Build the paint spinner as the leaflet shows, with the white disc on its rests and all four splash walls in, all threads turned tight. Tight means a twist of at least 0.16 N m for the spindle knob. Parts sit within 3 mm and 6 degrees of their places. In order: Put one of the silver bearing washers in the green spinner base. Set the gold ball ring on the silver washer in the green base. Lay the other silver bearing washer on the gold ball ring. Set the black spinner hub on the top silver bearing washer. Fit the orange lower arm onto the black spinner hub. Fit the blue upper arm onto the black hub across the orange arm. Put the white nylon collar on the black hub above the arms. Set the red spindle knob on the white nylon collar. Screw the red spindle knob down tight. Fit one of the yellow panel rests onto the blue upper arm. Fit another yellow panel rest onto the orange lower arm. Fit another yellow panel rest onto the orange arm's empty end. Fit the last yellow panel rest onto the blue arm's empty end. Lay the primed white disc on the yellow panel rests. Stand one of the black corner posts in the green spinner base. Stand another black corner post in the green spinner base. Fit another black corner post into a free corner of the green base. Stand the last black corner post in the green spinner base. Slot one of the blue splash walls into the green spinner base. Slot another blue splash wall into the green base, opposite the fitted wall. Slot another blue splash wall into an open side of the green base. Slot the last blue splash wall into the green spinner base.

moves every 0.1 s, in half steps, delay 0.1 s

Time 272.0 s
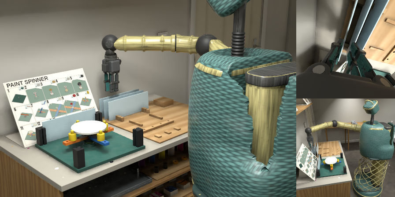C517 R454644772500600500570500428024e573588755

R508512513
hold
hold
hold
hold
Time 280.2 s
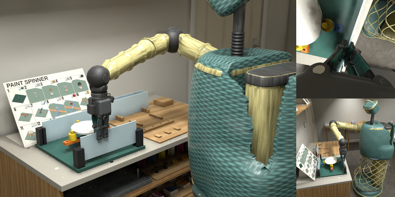C517 R453654632500600500567500426003e529576724

R500508498
hold
hold
hold
R500500500498500500514
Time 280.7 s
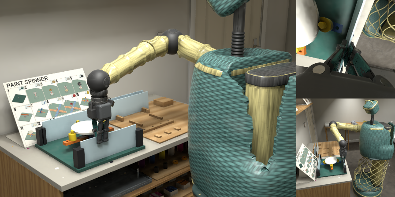C517 R453657632500600500567500426003e528578724

hold
hold
hold
hold
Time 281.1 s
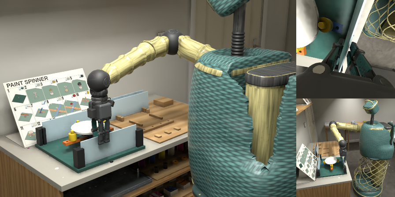C517 R453657632500600499567499426020e528578725

hold
hold
hold
R500484500
R500468500
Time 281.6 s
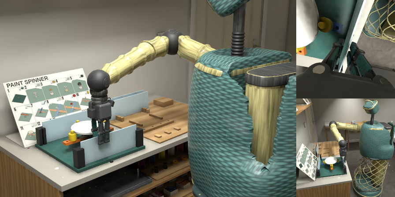C517 R453657632500600499567499426020e528578725

R500454500
R502452504502500500504
R503456528
R505462556
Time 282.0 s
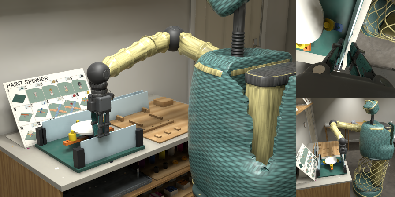C517 R453649632500600499567500426023e530573725

R509474590
R512486613e570514562
R515494625498500498500e576520563
R514498629500498498500e578514557
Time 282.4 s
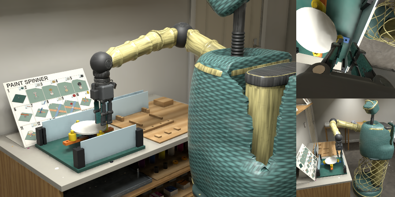C517 R455642650500600499567500426024e542572734

R514498629e575510549
R514500627e572512546
R514500627e569512540
R514500629500500498500e567514536
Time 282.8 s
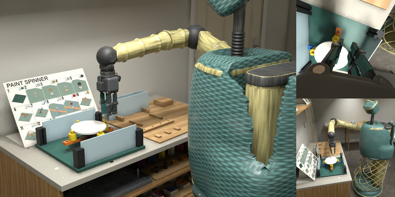C517 R458642678500600499568499426024e558576745

R514500629e562514531
R514498629e560512527
R514498629502498500500e555512523
R514498627e549514520
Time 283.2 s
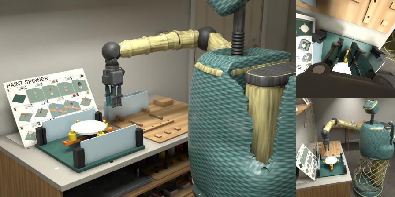C517 R461642706501600498568498426024e572579753

R511500626502498500500e544512517
R512500628
R512502628
R513506623
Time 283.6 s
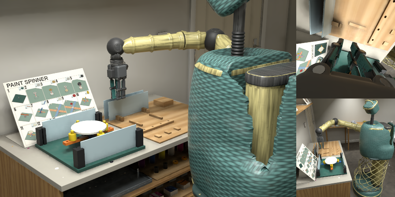C517 R464642734502600498569498427024e582582757

R511510607500498498500
R507514588
R503518558
R502520532
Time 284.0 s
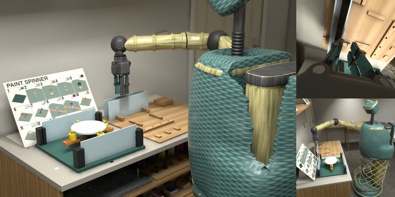C517 R467644758503600497569496428024e586585758

R501512512
hold
hold
hold
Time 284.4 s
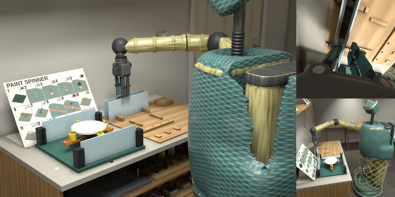C517 R468646762503600498569497428024e587586759

R498500498
hold
hold
hold
R500512498
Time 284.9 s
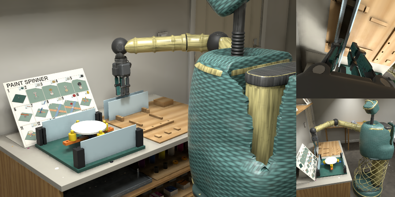C517 R467646762503600498569497428024e586586758

R500524498
R500532500
R500532500
R500530500e502524504
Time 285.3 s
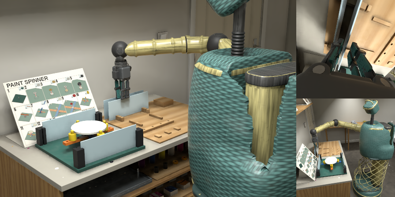C517 R467652762503600498569497428024e586588759

R500528498e502524504
R500524500e500514502
R500516500
hold
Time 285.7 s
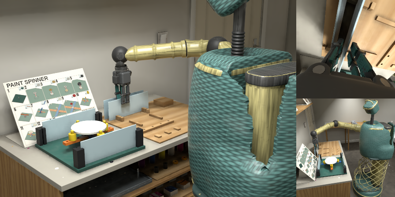C517 R467657762503600498569497428024e586592759

R500502498
R500500500500500500476
hold
hold
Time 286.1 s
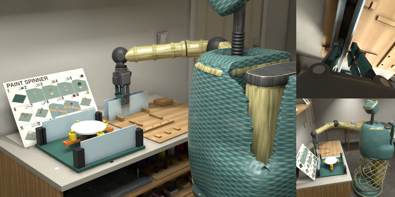C517 R467658762503600498569497428019e586592759

hold
hold
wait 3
R500470498
R497444494
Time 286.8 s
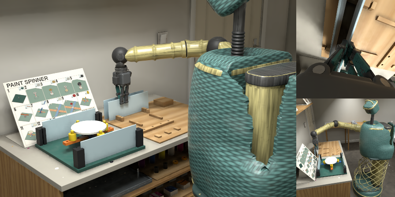C517 R467658762503600498569497428003e586592759

R494432470500492500500
R491440441500484500500
R483444411500476502500
R480448390500468500500
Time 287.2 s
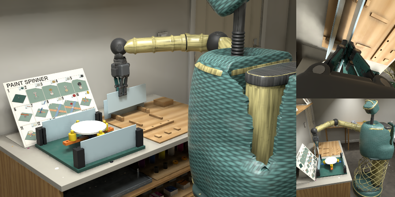C517 R466644754502600498575497434003e586586758

R479454380500464500500
R477458376498464500500e462482485
R475460376498464500500e455484481
R471460377498464500500e445482477
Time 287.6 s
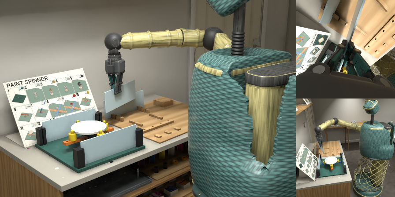C517 R461635728502600499589498455003e579580755

R467458377498464500500
R463458378500464500500
R457460382500466502500
R453460383498466502500
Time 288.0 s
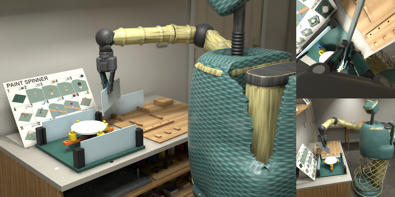C517 R454626702502600499598498481003e566575749

R450458385498464502500
R448460388500464500500e417482444
R442460388500464500500e414486438
R438460391500464502500e413486432
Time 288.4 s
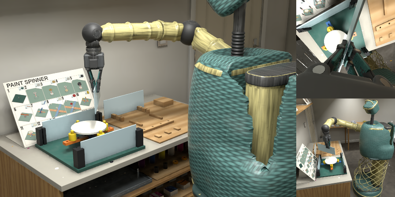C517 R443618677502600499600498507003e549570738

R434460391500464502500
R433464393500466502500
R429480394500466502500
R429504398500464504500
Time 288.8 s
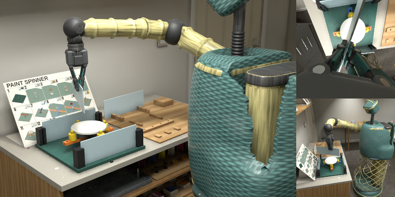C517 R428609654502600500594499533003e530566722

R439546411500464504500
R453580431500466502500
R473594459500470502500
R486588482498476502500
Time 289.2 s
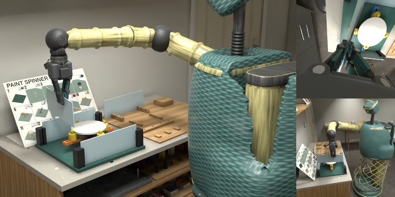C517 R416621636501600500582499557003e515571706

R495568495498482502500
R500544500500488502500
R502520500
R502506500
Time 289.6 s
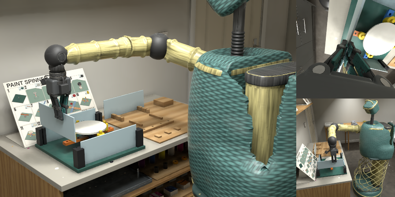C517 R415634635500600500575500566003e512580706

hold
hold
R500500500
R500500500
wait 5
R502502500502500504500
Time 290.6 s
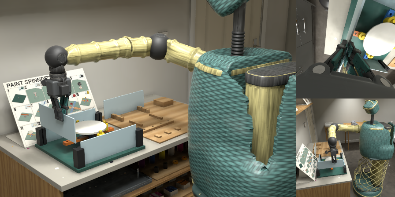C517 R415634635500600500575500566003e512580706

R504506500503500506500
R504510500
R502514502
R502512500
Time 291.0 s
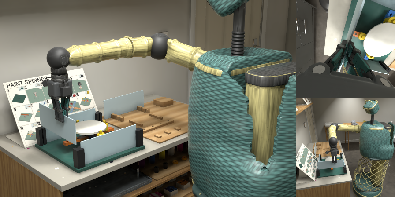C517 R416636635498600501575501566003e513580707

R502506498
R500504500498500498500
hold
R498502502
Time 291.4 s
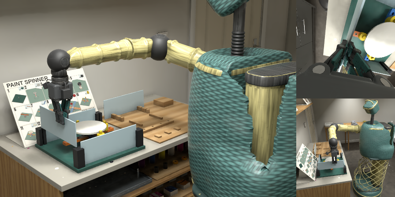C517 R416638635498600501575501566003e513582708

R500500500
hold
hold
hold
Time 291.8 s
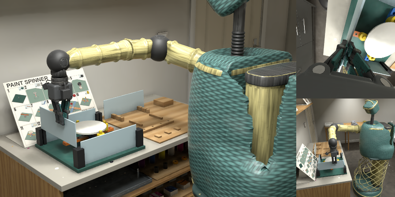C517 R416638635499600500575501566003e513582708

hold
R500514500
R500532500
R500546500
R500552500
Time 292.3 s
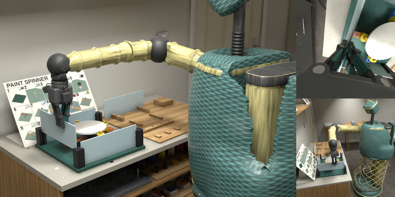C517 R416643635499600500575501566003e512584708

R502552500
R500548500
R500536500
R500522500
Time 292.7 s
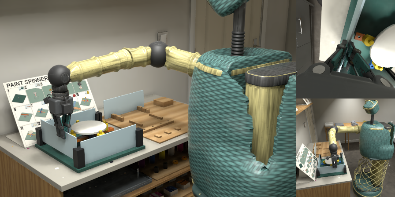C517 R416654635499600500575501566003e512589709

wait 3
R500500500
hold
hold
R500500502
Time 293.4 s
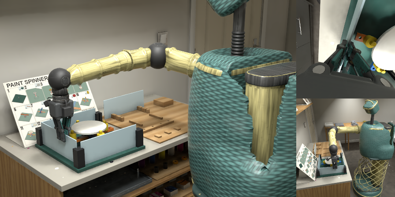C517 R416656635499600500575501566003e512591709

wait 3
R500500500500500500514
hold
hold
R500500500
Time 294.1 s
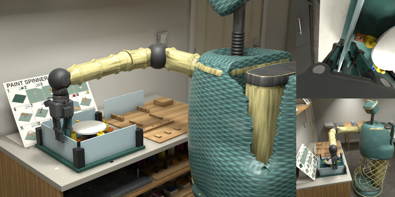C517 R416656635499600500575501566020e512591709

hold
hold
hold
hold
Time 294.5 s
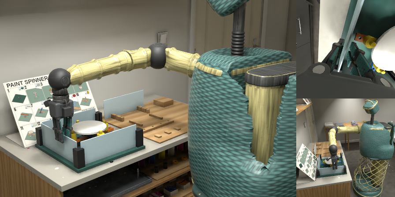C517 R416656635499600500575501566020e512591709

R500486500
R500472500
R500460500
R502456502500500500504
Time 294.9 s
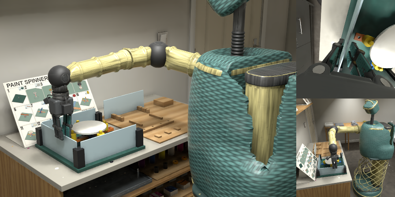C517 R416652635499600500575501566020e512589709

R509460523500506500500
R516466548500512500500
R526474579500522498500e543492551
R535484601500532498500
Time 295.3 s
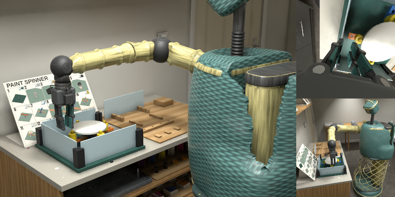C517 R418644642498600500579501561024e515585712

R538494614500538498500
R541496620500540498500
R543498622500540498500
R541498620500540498500
